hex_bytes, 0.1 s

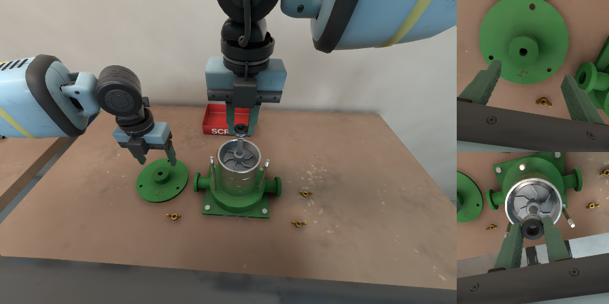R 25 223 248, 0 100 0, 100 0 -6, 27. L -197 372 280, 0 100 -1, 100 0 -6, 78. Base. Camera 483, 0 77 64, 100 0 0

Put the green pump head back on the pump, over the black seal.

800800800800800800E218097C98778008008004A7800800800
